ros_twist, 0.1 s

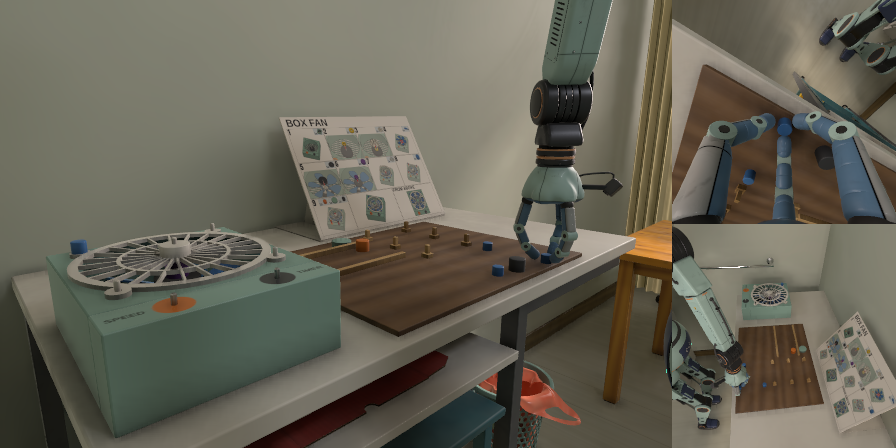R 345 -246 28, -1 0 -100, -4 100 0, 24, tips 0 -20 147, 18 10 146, -17 10 147. Base. Camera -21 526 255, 76 -62 -22, -63 -77 -2

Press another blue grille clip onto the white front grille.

twist: {linear: {x: 0.000, y: 0.000, z: 0.000}, angular: {x: 0.00, y: 0.00, z: 0.00}}
gripper: {position: 0.015}
thumb: {thumb_x: 0.000, thumb_y: 0.000, thumb_z: 0.000}
index: {index_x: 0.000, index_y: 0.000, index_z: 0.000}
middle: {middle_x: 0.000, middle_y: 0.000, middle_z: 0.000}
cmd_vel: {linear: {x: 0.000, y: 0.000}, angular: {z: 0.00}}
